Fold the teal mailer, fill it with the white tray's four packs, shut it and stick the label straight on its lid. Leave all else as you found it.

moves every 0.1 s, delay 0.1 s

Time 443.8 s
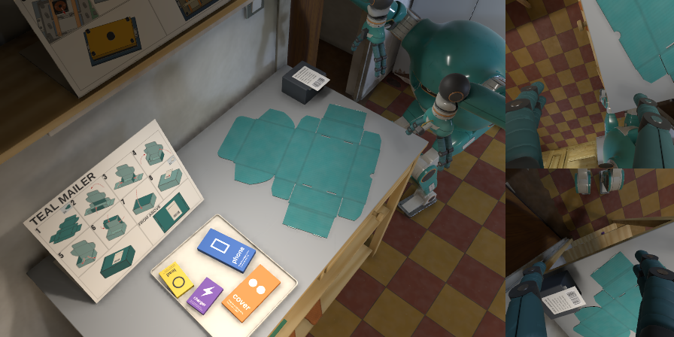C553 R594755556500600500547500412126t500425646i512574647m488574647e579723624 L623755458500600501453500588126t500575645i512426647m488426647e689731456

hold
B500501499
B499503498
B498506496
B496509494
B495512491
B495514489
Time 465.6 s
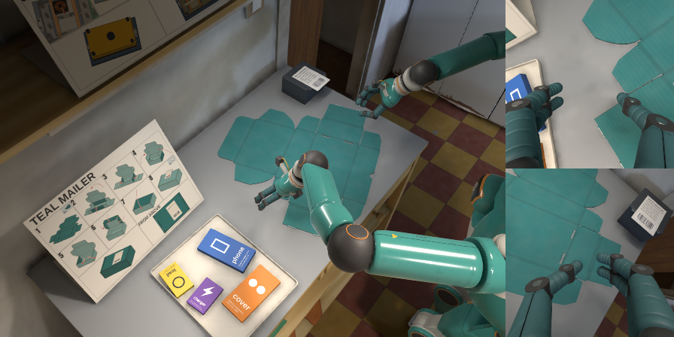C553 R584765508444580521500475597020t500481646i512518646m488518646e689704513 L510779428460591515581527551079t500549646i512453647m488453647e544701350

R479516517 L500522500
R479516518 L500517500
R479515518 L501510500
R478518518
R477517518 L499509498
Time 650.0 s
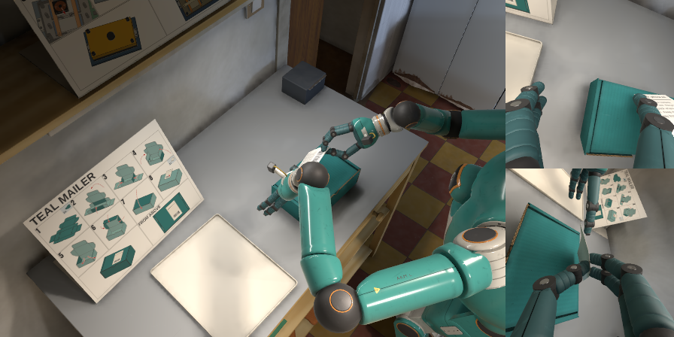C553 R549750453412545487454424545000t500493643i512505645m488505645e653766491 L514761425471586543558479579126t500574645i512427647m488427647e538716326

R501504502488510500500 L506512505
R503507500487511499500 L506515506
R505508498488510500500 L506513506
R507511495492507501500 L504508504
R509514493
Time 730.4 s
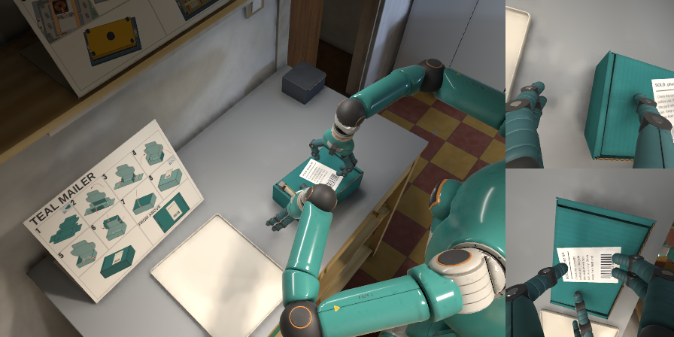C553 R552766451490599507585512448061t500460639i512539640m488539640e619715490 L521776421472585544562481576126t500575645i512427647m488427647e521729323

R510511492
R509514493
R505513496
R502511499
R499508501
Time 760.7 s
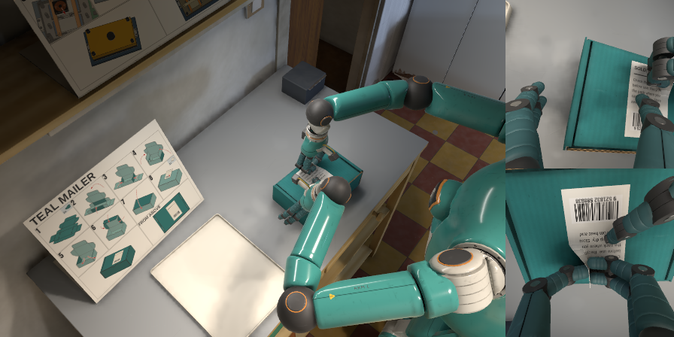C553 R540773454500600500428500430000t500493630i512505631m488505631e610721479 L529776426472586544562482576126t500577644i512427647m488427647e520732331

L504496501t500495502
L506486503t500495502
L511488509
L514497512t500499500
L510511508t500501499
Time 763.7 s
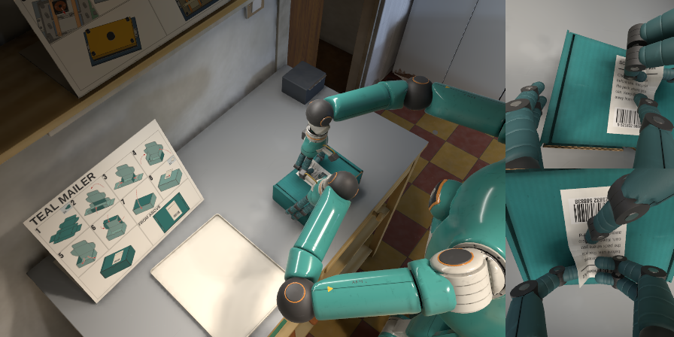C553 R540774454500600500428500430017t500481630i512515631m488515631e610721479 L535776431473585544562481576126t500575645i512427647m488427647e520734337

Rt500497499i500503500m500503500
R500498501i500502499 Lt500491504
Rt500495499i500504500m500504500
R501498502t500495499i500503500m500504500
Rt500495498i500504500
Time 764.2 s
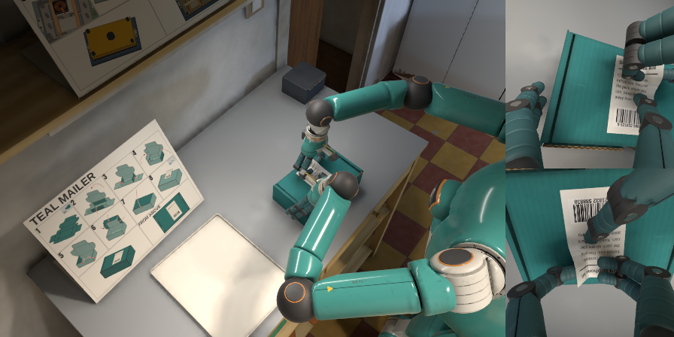C553 R540774454500600500428500430023t500478630i512518631m488518631e610721479 L535776431473585544562480576126t500575646i512427647m488427647e520734337

R501497503t500494498i500504499m500504499 Lt500490503
R501497502
R501497502t500493500i500505500m500505500 Lt500489503
R502497502t500495501 Lt500488504
R502497503t500492500i500505500m500505500 Lt500487504
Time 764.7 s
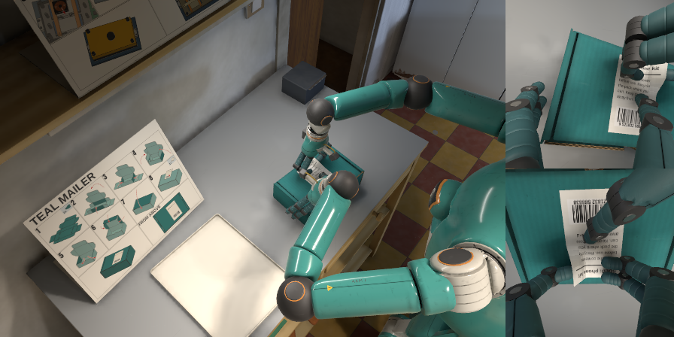C553 R540773455500600500428500430035t500471629i512523630m488523630e611721480 L535776431473585544562481576126t500577645i512427647m488427647e520734338

R501498502t500496500i500506500m500506500
Rt500500499 Lt500486505
R500499500t500502500
Rt500503500 Lt500486505
Rm500501500
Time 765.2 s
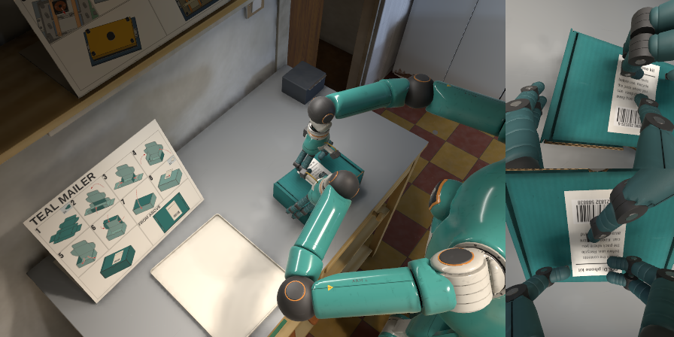C553 R541772455500600500428500431047t500466629i512530631m488530631e611720480 L535776431472585544562481576126t500576645i512427647m488427647e521734338

Rt500501500 Lt500485505
hold
hold
Lt500485505
R499501500 Lt500484505
R499501499
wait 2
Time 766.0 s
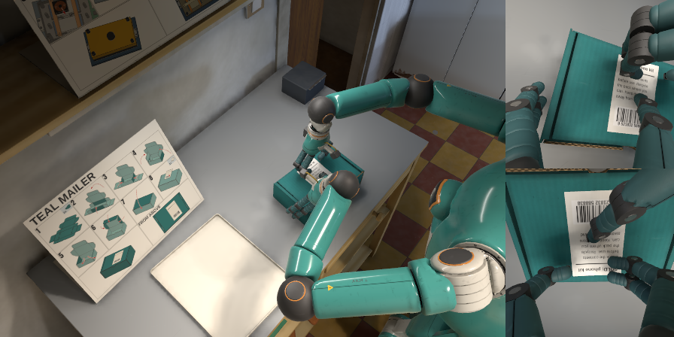C553 R541772455500600500428500431046t500468629i512531631m488531631e611720480 L535776431473585544562481576126t500575645i512427647m488427647e521734338

Lt500483505
hold
R500492502t500497502i500503502m500503502
R502478505
R507470508498500501500t500496505i500505506m500505506
R516472511497500503500t500497504 Lt500483505
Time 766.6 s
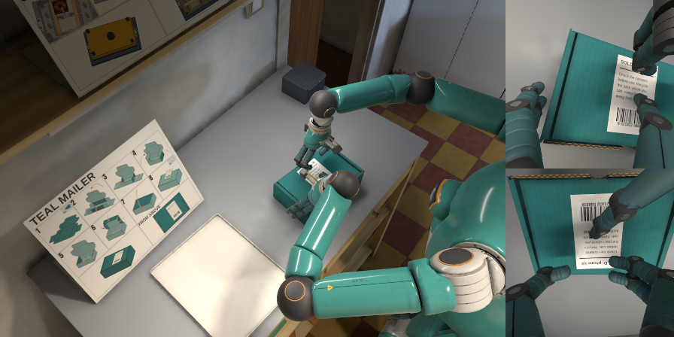C553 R542766456500600500428500430050t500466631i512533632m488533632e611718481 L535776431473585544562481576126t500575645i512427647m488427647e521734338

R522476514496500504500t500497505i500505506m500505506
R525478515495500503500t500496505i500503504m500503504
R527478515494500503500t500496506i500504506m500504506 L498508496t500482505
R527479515495500504500t500495506i500504505m500503505
R529481516495500504500t500495506i500503506m500503506e534496523
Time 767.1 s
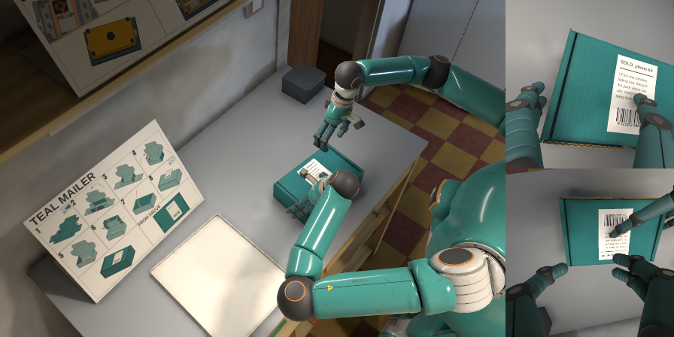C553 R555752464492599491428488431064t500460640i512540641m488540641e624715494 L535776431473585545562480576126t500575645i512427647m488427647e521734338

R530483517495500504500i500504504m500504504
R532486518495500504500t500496503i500505503m500505503
R533490518495500503500t500496501
R534490519495500503500t500494501i500505501m500505501
R534490519495499503500
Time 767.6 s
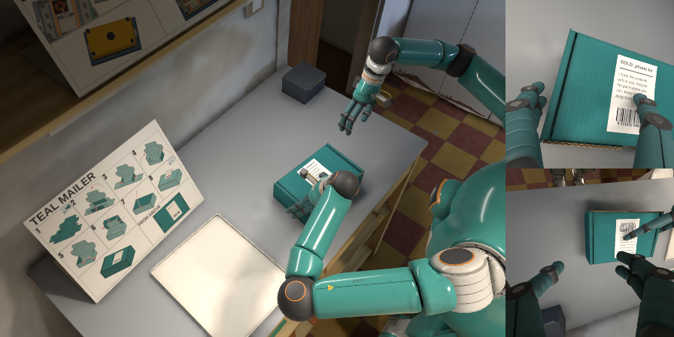C553 R573744474484597482430476433077t500453645i512547646m488547647e645715506 L535776431473585545562480576126t500574645i512427647m488427647e521734338

R534491519495499503500t500494500i500505500m500505500
R534491519495500503500
R535491519496500503500t500495500i500506500m500506500
R535491519496500503500
R526493514496500502500i500503500
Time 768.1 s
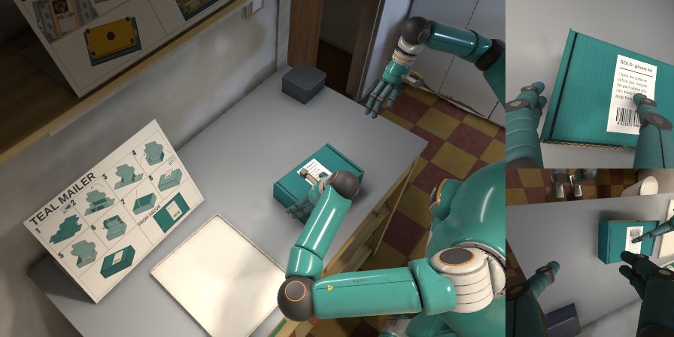C553 R592738484477594474432466435091t500445646i512554647m488553647e669715512 L535776431473585545562480576126t500574645i512427647m488427647e521734338

R512496506498500501500 Lt500483505
hold
hold
hold
R499501501 L498497497
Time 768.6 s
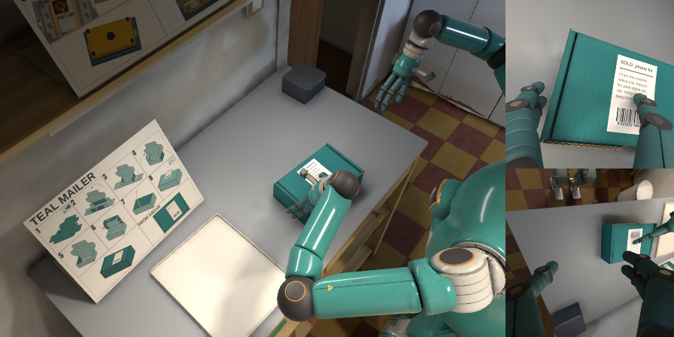C553 R597737487476593471433463436094t500444646i512555647m488555647e678714512 L535776431473585545562480576126t500575645i512427647m488427647e521734338

L498486500495500503500
R499500500 L495484506492500506500t500488503
L492487512489500509500t500502499
L491490514487499511500t500512497
L490491514487499511500t500514496
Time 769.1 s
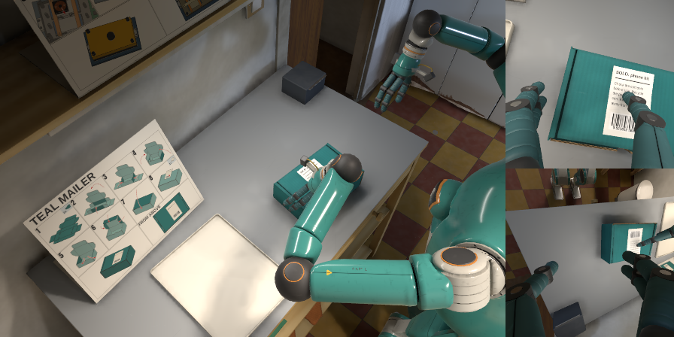C553 R597737487476593472433463436094t500444646i512555647m488555647e678714512 L532769434464587533563496577117t500561649i512427647m488427647e520729347

L490491514487500510500t500511497
L491493513488500509500e505481533
Re502497500 L495506508493500506500e503485519
L499517502e501498506
L500515499e501504500
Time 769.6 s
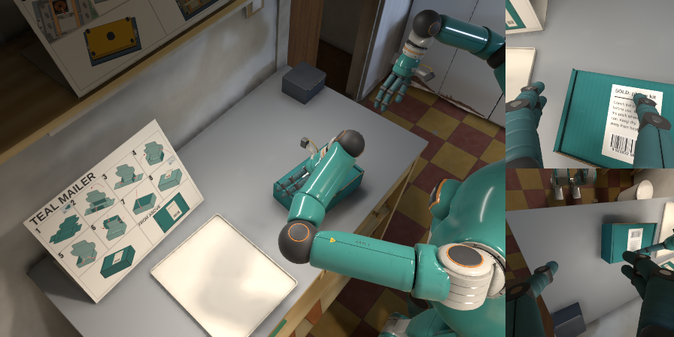C553 R597737487476593472433463436094t500444646i512555647m488555647e678714512 L528767440451585517562520576126t500575646i512427647m488427647e522721364

L500515498498500500500
Lt500499500
L501511500
L502500501
L505490503t500499500
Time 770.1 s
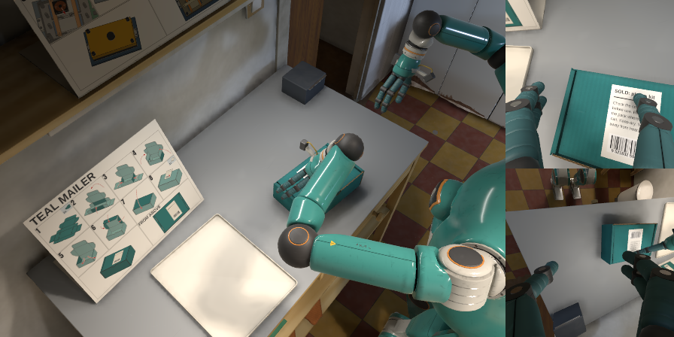C553 R597737486476593471433463436094t500444646i512555647m488555647e678714512 L528768440452586520562516577126t500575645i512427647m488427647e521721362

L510490509
L514498512
L510512508
L503520503t500501500
L500515500
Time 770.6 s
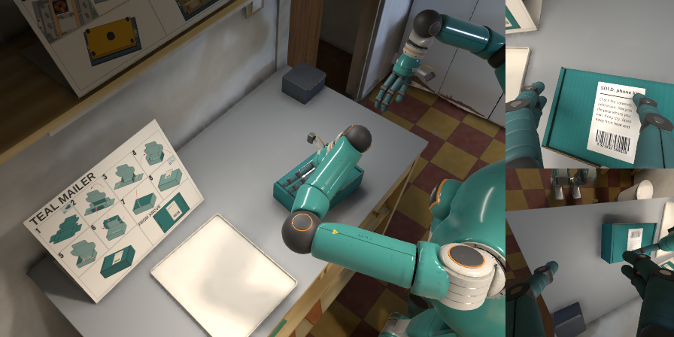C553 R597737487476593472433463436094t500444646i512555647m488555647e679713512 L533767444451585517561520576126t500573645i512427647m488427647e524720370

hold
L500513499
L501511499
L503501497
L506491493e501486507
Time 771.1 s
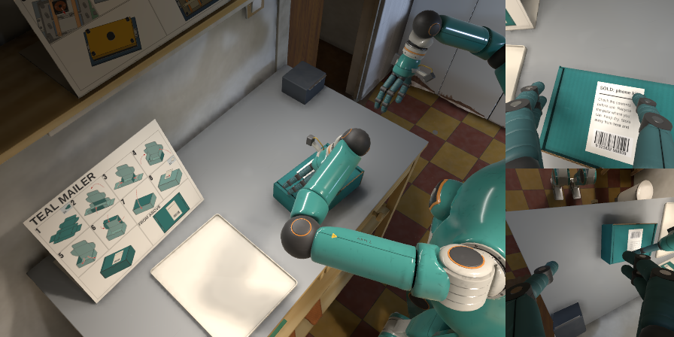C553 R597737487476593471433463436094t500444646i512555647m488555647e678714512 L533768444452586520562516577126t500573646i512427647m488427647e523722368

L513491486t500501500e499476503
L518497480e499476499
L513511485t500499500e500492499
L505520495t500499500e501506500
L500516500e500508501
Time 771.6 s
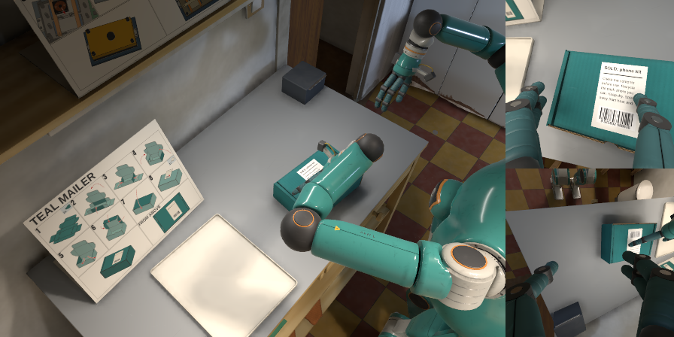C553 R597737487476593472433463436094t500444646i512555647m488555647e679713512 L539767437450585518561520576126t500575645i512427647m488427647e523714368

hold
L500513499
L500510499
L502500497
L506490493
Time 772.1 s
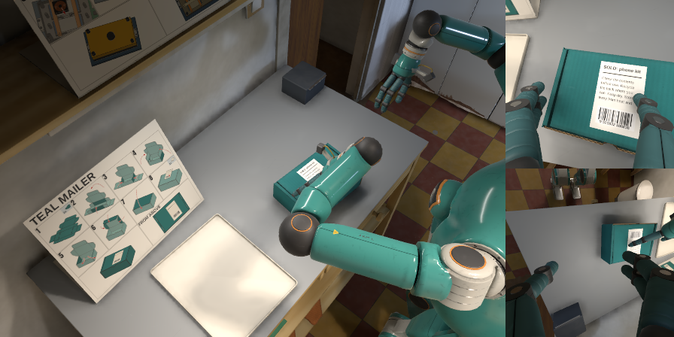C553 R597737487476593471433463436094t500444646i512555647m488555647e678714512 L539768437452586520562516577126t500575645i512427647m488427647e522715366

L514490486e502482506
L519498481e502483503
L512512486
L504520495
L500516500
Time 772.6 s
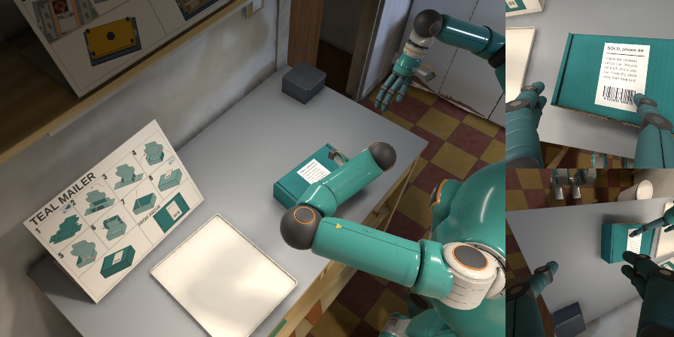C553 R597737487476593472433463436094t500444646i512555647m488555647e679713512 L545768430450585518561520576126t500575645i512427647m488427647e522710367

L500514499
hold
hold
hold
L498499498
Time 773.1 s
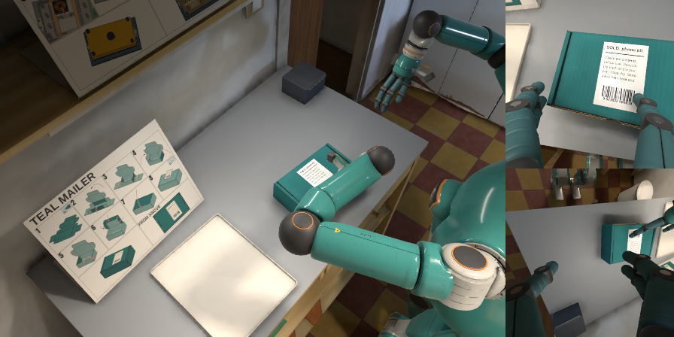C553 R597737486476593471433463436094t500444646i512555647m488555647e678714512 L545769430452585521562515577126t500574645i512427647m488427647e522712365

L495489495
L489489492
L487497489
L491512491
L497520497
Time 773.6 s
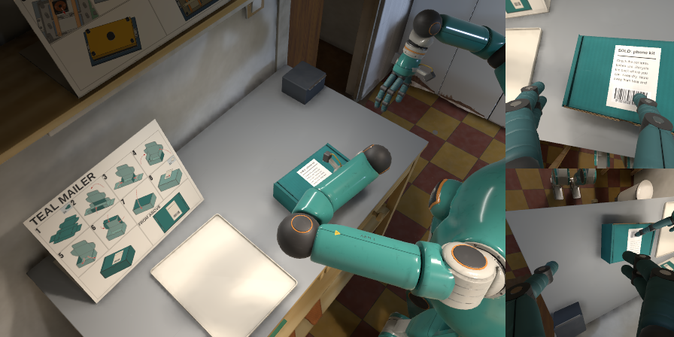C553 R597737487476593472433463436094t500444646i512555647m488555647e679714512 L541766426451586517561520576126t500574645i512427647m488427647e521709362

L499515500
hold
hold
L500510499
L498499498
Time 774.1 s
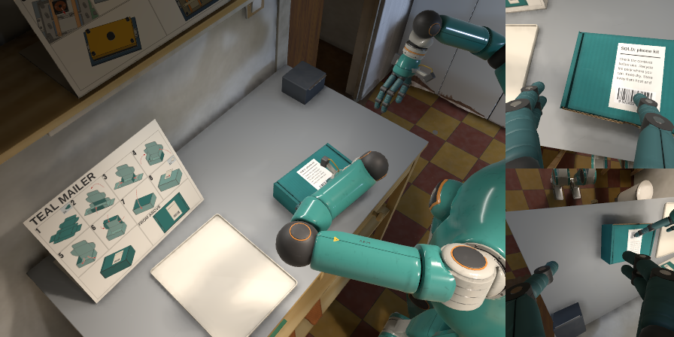C553 R597737486476593471433463436094t500444646i512555647m488555647e679714512 L541768426452585521562516577126t500574645i512427647m488427647e520711358

L496489496
L490489492
L487498488
L491512490
L496519497
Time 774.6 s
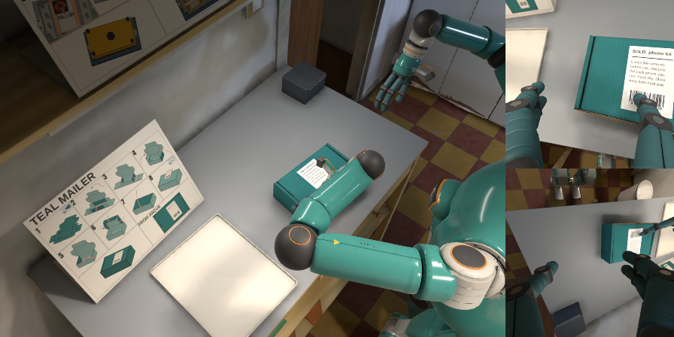C553 R597737487476593472433463436094t500444646i512555647m488555647e679714512 L536766422451586517561520576126t500574645i512427647m488427647e519709355

L500515500
hold
hold
L500510500
L498499503
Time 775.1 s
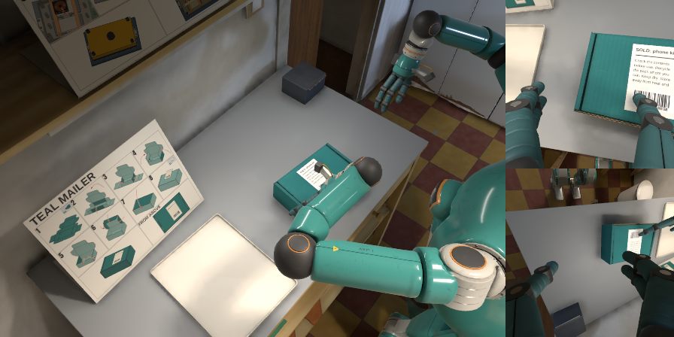C553 R597737486476593471433463436094t500444646i512555647m488555647e679714512 L536768421452585521562516577126t500574645i512427647m488427647e519711351

L494488507
L486488516
L482498520
L487512513
L495519505
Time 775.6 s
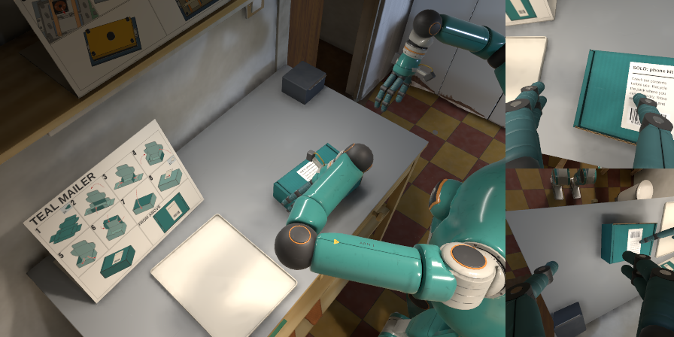C553 R597737487476593472433463436094t500444646i512555647m488555647e679714512 L530766428451586517562520576126t500574645i512427647m488427647e519709355

L500515500
hold
hold
L499510500
L497499502e502494511
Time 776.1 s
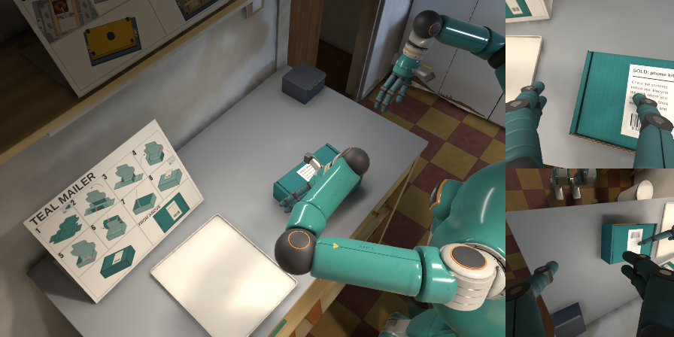C553 R597737486476593471433463436094t500444646i512555647m488555647e678714512 L530768428453586520562516577126t500574645i512427647m488427647e519711354

L494489506
L486488515
L482497520
L487512513
L496520504
